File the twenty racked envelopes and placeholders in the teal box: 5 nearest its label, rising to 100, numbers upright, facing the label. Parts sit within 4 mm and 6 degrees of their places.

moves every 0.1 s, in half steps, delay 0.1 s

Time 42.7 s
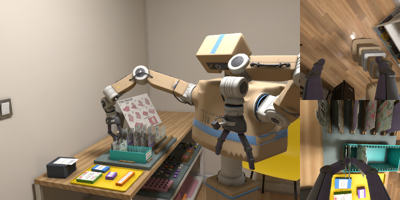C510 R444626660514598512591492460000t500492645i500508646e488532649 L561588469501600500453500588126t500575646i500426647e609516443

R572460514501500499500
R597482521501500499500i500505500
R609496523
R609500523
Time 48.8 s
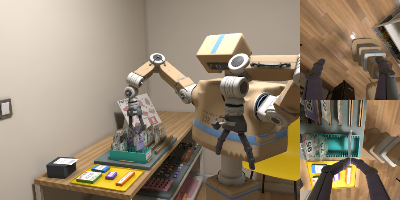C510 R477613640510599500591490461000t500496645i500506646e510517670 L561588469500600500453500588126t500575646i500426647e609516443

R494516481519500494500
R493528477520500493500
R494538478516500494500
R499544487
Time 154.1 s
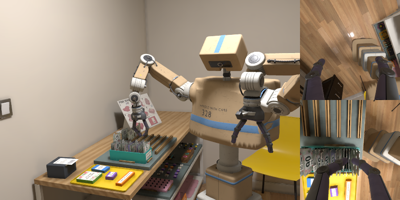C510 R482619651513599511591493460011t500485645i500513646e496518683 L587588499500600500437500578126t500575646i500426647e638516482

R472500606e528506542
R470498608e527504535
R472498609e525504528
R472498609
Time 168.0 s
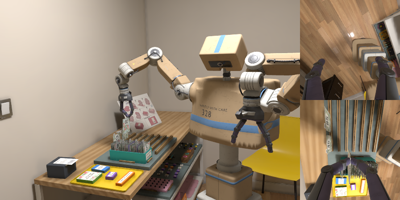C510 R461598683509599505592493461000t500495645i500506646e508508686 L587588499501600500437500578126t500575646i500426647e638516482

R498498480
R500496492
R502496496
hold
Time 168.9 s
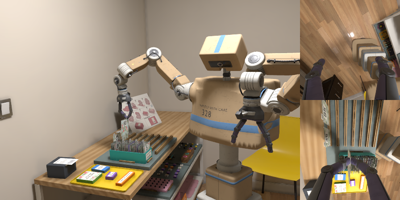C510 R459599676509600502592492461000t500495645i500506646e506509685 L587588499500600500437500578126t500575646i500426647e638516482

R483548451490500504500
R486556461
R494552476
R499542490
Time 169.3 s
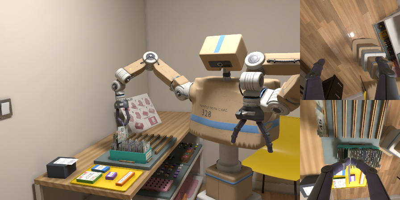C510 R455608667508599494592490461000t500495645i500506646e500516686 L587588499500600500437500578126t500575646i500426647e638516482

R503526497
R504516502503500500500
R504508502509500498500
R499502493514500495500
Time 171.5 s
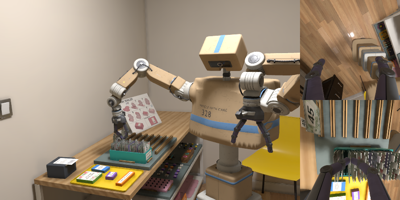C510 R453625662515598510591491460000t500492645i500509647e487524672 L587588499500600500437500578126t500575646i500426647e638516482

R472458558
R458482579
R451498592503498500500
R453502591
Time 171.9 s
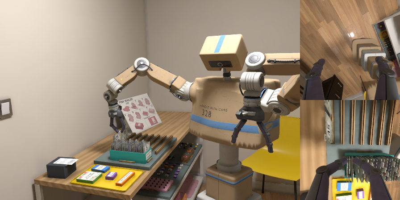C510 R446619675515598511591491460013t500485646i500515647e488522672 L587588499500600500437500578126t500575646i500426647e638516482

R454512587
R459522580503500503500
R475536553
R490542522
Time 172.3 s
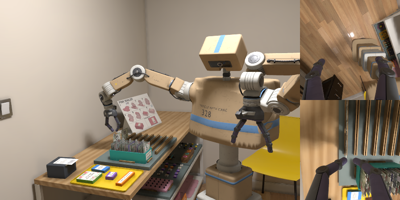C510 R437623692515598512591491460014t500485645i500515647e483532671 L587588499500600500437500578126t500575646i500426647e638516482

R500532506
R503518500
hold
hold
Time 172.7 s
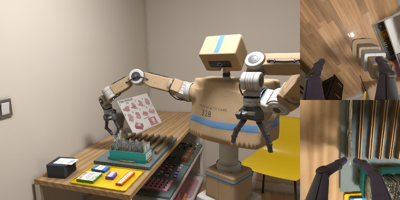C510 R436629693514598513591492460014t500485645i500515647e481537672 L587588499500600500437500578126t500575646i500426647e638516482

hold
Rt500504501i500495500
hold
Rt500504500i500495500
Rt500506500i500495500
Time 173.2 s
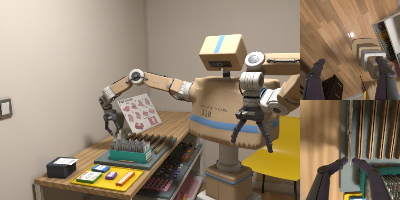C510 R436629693514598513591492460008t500487646i500512647e481537672 L587588499500600500437500578126t500575646i500426647e638516482

Rt500506500i500495500
Rt500505500i500495500
Rt500505497i500492496
Rt500514492i500478488
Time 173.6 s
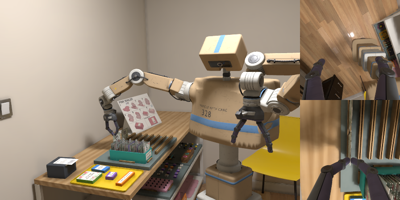C510 R436629693514598513591492460000t500493647i500508647e481537672 L587588499500600500437500578126t500575646i500426647e638516482

R503486500t500522486i500467477
R503470500501500501500t500524485i500465476
R504446499
R507422496
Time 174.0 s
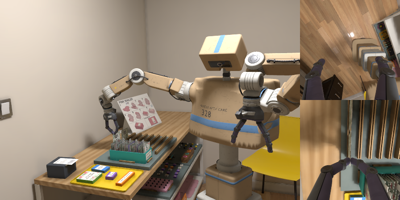C510 R436627693514598513591493460000t500495645i500506646e482536672 L587588499501600500437500578126t500575646i500426647e638516482

R518408484499500501500
R536406465496500501500
R555418448494500500500
R568430436493500501500
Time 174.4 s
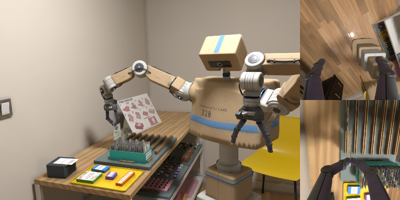C510 R439610690512599512592494460000t500495645i500506646e487523671 L587588499501600500437500578126t500575646i500426647e638516482

R577446427493500501500
R582456421493500501500e555462540
R583470419494500500500
R583484419492500500500
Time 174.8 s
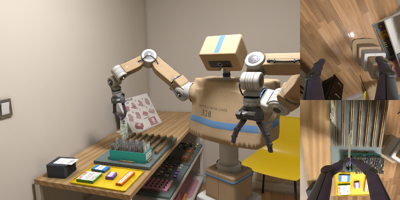C510 R453599675510599507592494461000t500495645i500506646e501510678 L587588499501600500437500578126t500575646i500426647e638516482

R577494425
R564496437
R546498453
R530498470
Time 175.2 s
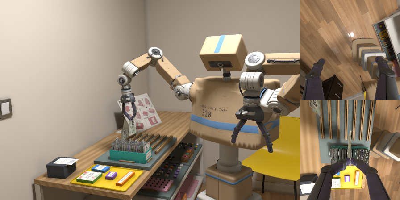C510 R468597660509600505592494461000t500495645i500506646e507508685 L587588499501600500437500578126t500575646i500426647e638516483

R518498484
hold
R506498497
hold
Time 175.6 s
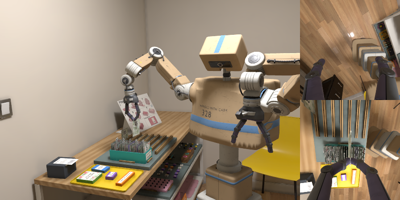C510 R472597656509599504592493461000t500495645i500506646e508508685 L587588499500600500437500578126t500575646i500426647e638516482

hold
hold
R494504484496502501500
R487512468491502502500
R484528455491500502500
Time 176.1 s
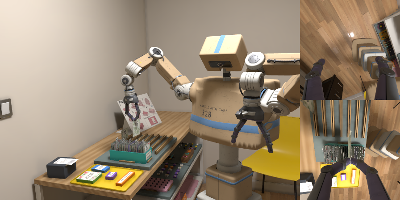C510 R471597655509600503592492461000t500495645i500506646e507508685 L587588499500600500437500578126t500575646i500426647e638516482

R481544452491500502500
R486554461
R491552475
R499540490
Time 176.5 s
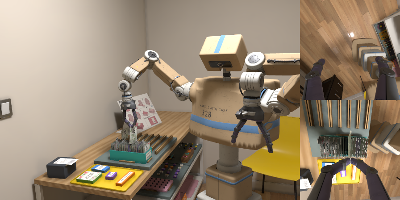C510 R467606646509600498592491461000t500495645i500506646e500513682 L587588499500600500437500578126t500575646i500426647e638516482

R503528497
R504516502503500500500
R504512502507500499500
R497512494514500495500
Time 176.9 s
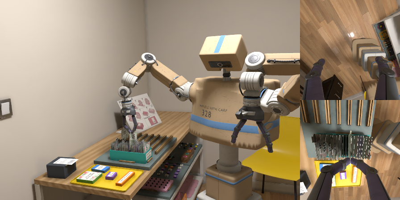C510 R467613644509600498592491461000t500495645i500506646e496516681 L587588499500600500437500578126t500575646i500426647e638516482

R494516484519500494500
R493526477519500494500e462514422
R494538478516500494500e459532437
R498546486e464542463
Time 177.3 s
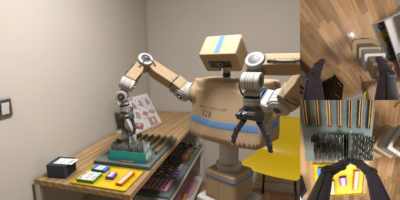C510 R466617642513599510591492460000t500495645i500506646e491517668 L587588499500600500437500578126t500575646i500426647e638516482

R502546496e471544489
R503536500e482534500
R503522503
R501510501
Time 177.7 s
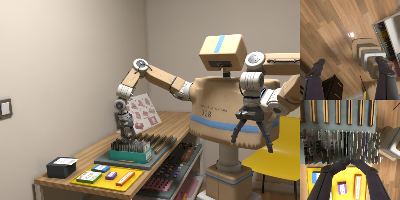C510 R465626640515598514591492459000t500495645i500506646e485525664 L587588499500600500437500578126t500575646i500426647e638516482

hold
R503498500
hold
hold
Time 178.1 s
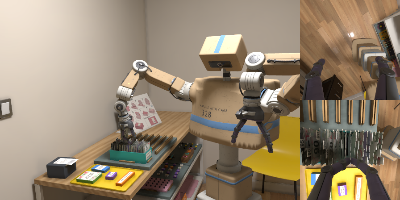C510 R465628640515598514591492459000t500495645i500506646e484526665 L587588499500600500437500578126t500575646i500426647e638516483

R503496500t500515492i500476486
R503494500t500504498i500494497
R503486500t500499500i500501500
R501474504t500497500i500503500
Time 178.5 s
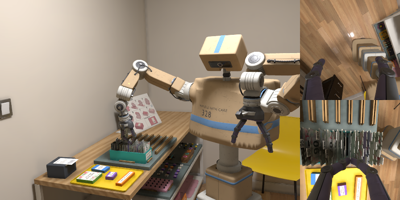C510 R465628640515598514591492459000t500494645i500506646e484526665 L587588499500600500437500578126t500575646i500426647e638516482

R499458517t500493500i500506500
R494448535t500492500i500507500
R487462566
R480482591t500497501
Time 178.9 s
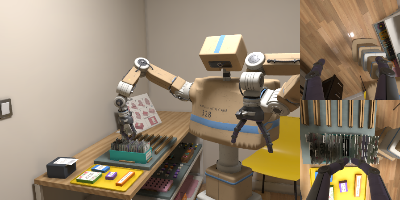C510 R464621644515598513591492460008t500488645i500512646e487522668 L587588499500600500437500578126t500575646i500426647e638516482

R478496606
R476498605
R476498605501500501500
R478498606
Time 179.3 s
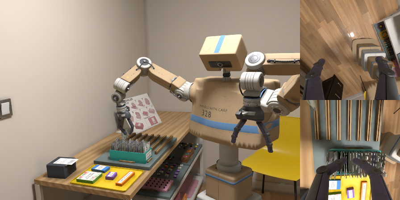C510 R460619663515598513591491459014t500485646i500515646e491522679 L587588499500600500437500578126t500575646i500426647e638516482

R478498606
R478500606
R476498608
R476498608
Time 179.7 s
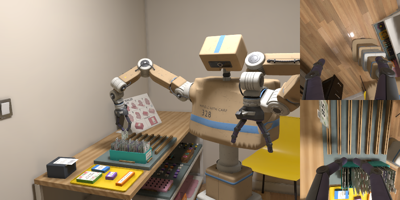C510 R455619685515598512591491459014t500485646i500515646e493525686 L587588499500600500437500578126t500575646i500426647e638516482

R476498608503498503500
R478500606
R479508602
R480520591
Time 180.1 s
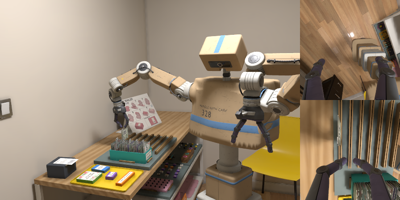C510 R450620707514598512591491460014t500485646i500515646e492529687 L587588499500600500437500578126t500575646i500426647e638516482

R488534562
R496540528
R500532508500500503500
R500516500500500503500
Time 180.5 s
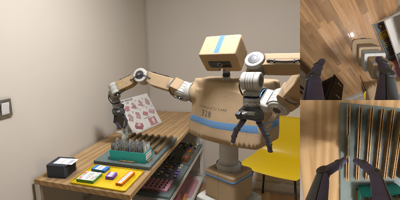C510 R447627720515598512591491460014t500485646i500515646e488539687 L587588499500600500437500578126t500575646i500426647e638516482

R503506500
hold
hold
hold
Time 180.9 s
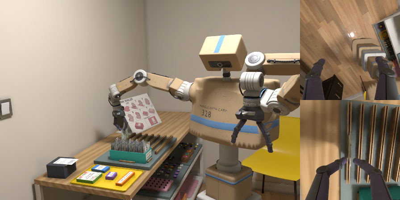C510 R447630720514598512591492460014t500485646i500515646e488540688 L587588499500600500437500578126t500575646i500426647e638516482

Rt500505500i500496500
hold
Rt500505500i500496500
Rt500505500i500496500
Rt500505500i500496500
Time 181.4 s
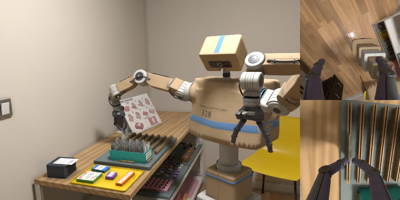C510 R447630720514598512591492460006t500489646i500512646e488540688 L587588499500600500437500578126t500575646i500426647e638516482

Rt500505500i500496500
Ri500495500
R503494497t500505498i500493497
R504486499t500514492i500479489
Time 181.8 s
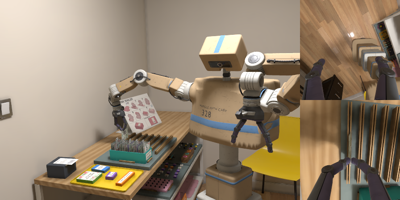C510 R447630720514598512591492460000t500494647i500509647e488540688 L587588499500600500437500578126t500575646i500426647e638516482

R504474499t500523485i500468478
R504454499t500524484i500465476
R504430499t500524485i500465476
R505414485
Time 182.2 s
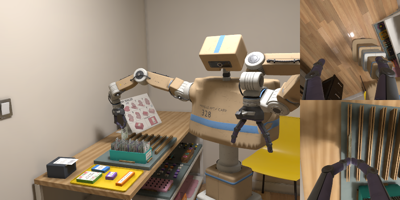C510 R447625720513598512591493460000t500496645i500507646e488537687 L587588499501600500437500578126t500575646i500426647e638516482

R508414461499500501500
R510428434496500501500
R513448416494500500500
R513462407494500500500
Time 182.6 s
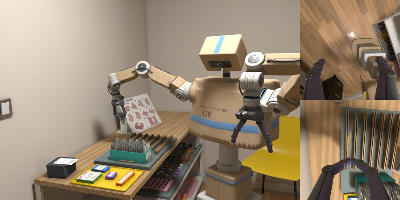C510 R447609712512599511591493460000t500496645i500507646e492526685 L587588499501600500437500578126t500575646i500426647e638516482

R514466402493500501500
R514468402493500501500
R512468400494500503500
R512472400493500501500
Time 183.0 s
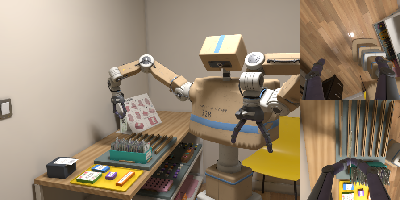C510 R449602693511599508592493461000t500496645i500507646e496518683 L587588499501600500437500578126t500575646i500426647e638516482

R514476402493500501500
R512480409493500501500
R511488426
R509494444
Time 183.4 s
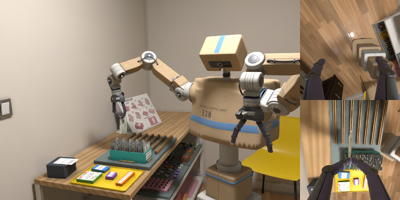C510 R451597673509599505592493461000t500496645i500507646e498513680 L587588499501600500437500578126t500575646i500426647e638516483

R507496466
R504496483
R503498492
R503498497
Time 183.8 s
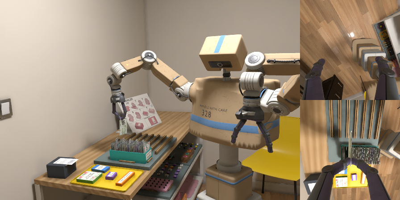C510 R451597665509599504592493461000t500496645i500507646e498513677 L587588499500600500437500578126t500575646i500426647e638516483

hold
hold
hold
R495504486497502500500
R487512468493502501500
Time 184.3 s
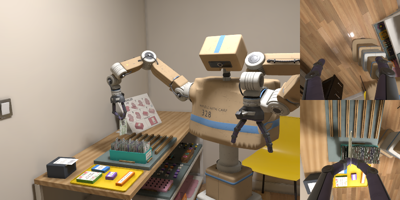C510 R451597664510599503592492461000t500496645i500507646e498513677 L587588499500600500437500578126t500575646i500426647e638516482

R482530457491500502500
R483544454493500504500
R486554461
R493552477
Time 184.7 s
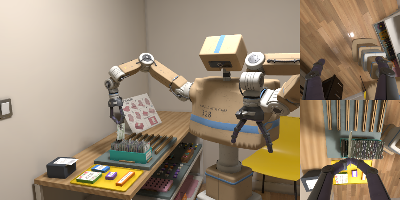C510 R448603656509600499592492461000t500496645i500507646e493517675 L587588499500600500437500578126t500575646i500426647e638516482

R499542490
R503526497
R504516502501500499500
R503512500507500496500
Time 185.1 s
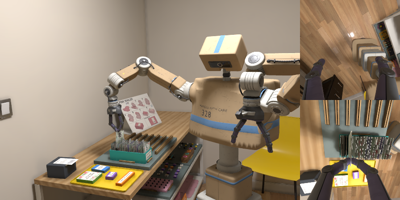C510 R446612653508600498592492461000t500496645i500507646e490522675 L587588499500600500437500578126t500575646i500426647e638516482

R499512493514500495500
R495516483519500494500
R493526477519500494500
R496538477516500494500t500522486i500464475
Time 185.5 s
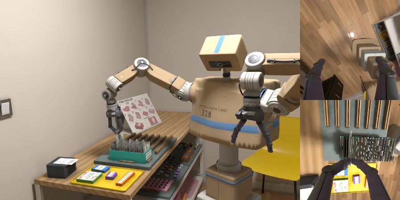C510 R446616652512599507591491460000t500496645i500507646e486523666 L587588499500600500437500578126t500575646i500426647e638516482

R499544487510500496500
R502546496
R501536501
R503522500497500503500
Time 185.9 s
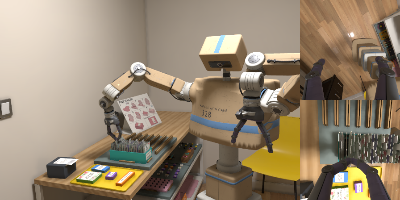C510 R445625649516598515591492459000t500496645i500507646e481529657 L587588499500600500437500578126t500575646i500426647e638516483

R503508500
R503500500
R503496500500500500500
hold
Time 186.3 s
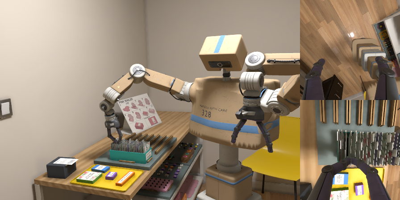C510 R445628649515598514591492459000t500496645i500507646e481531658 L587588499500600500437500578126t500575646i500426647e638516483

hold
Rt500517491i500472483
R501494501t500506497i500490495
R501486501t500499500i500501500
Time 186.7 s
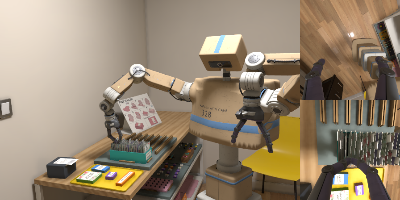C510 R445628649515598514591492459000t500496645i500507646e481531657 L587588499500600500437500578126t500575646i500426647e638516483

R504476502t500497500i500503500
R507456505t500495500i500504500
R508438512t500481500i500517500
R514424528t500474500i500528500
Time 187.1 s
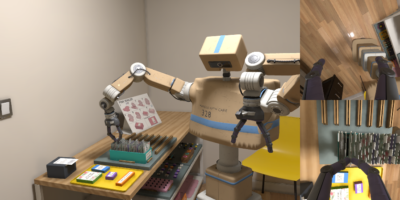C510 R445624650515598514591492459001t500492645i500510646e482528658 L587588499501600500437500578126t500575646i500426647e638516483

R522420545t500469501i500536500e525460531
R526422555t500463500i500538500
R527424559t500461500i500539500
R528426561t500471500i500525500
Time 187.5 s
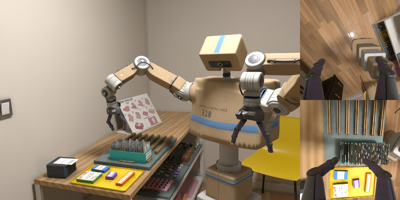C510 R448608657514598513591492459072t500457647i500546647e488519665 L587588499500600500437500578126t500575646i500426647e638516482

R527428557i500516499
R520444544t500494499
R514466525t500496499
R507484510t500498499
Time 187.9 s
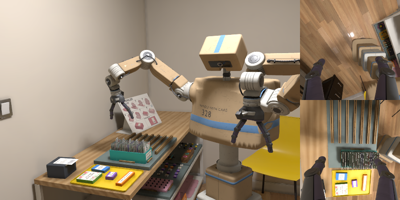C510 R453595669515598513591492459126t500427647i500574647e496511671 L587588499500600500437500578126t500575646i500426647e638516482

hold
hold
hold
hold
